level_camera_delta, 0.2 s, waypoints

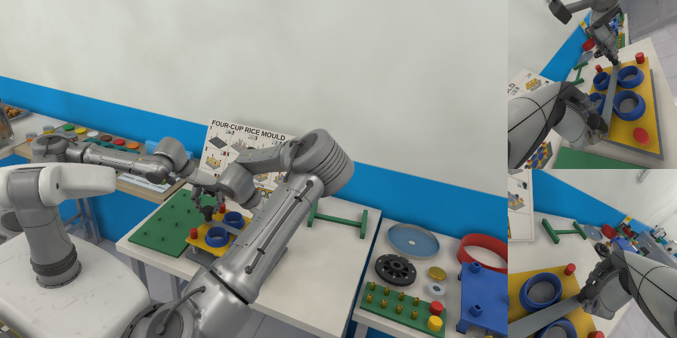R 65 750 863, 0 100 1, 99 0 16, 26, tips 15 27 134, 26 69 135, 7 69 135, -11 47 60. L -130 750 977, -1 100 0, -99 -1 -15, 26, tips 15 -29 134, 26 -71 136, 7 -70 135, -11 -46 60. Base. Camera 893, 1 52 85, 100 -3 0

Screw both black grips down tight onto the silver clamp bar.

R500501500499552500485t499518496i499494498m500491496r500499500 L499502501500551500485t500483496i499511497m500509497r500501500
